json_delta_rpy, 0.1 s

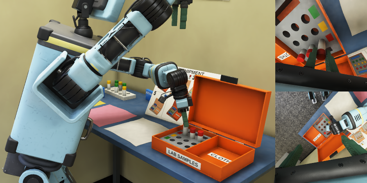R 430 -45 534, 0 0 -100, 0 100 0, 110. L 511 39 97, 23 -5 -97, 21 98 0, 24. Base. Camera 93 -1263 636, 15 95 -28, 99 -15 2

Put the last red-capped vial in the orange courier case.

{"left": {"position": {"x": 0.1, "y": 0.0, "z": -2.1}, "grip": 0.12}}
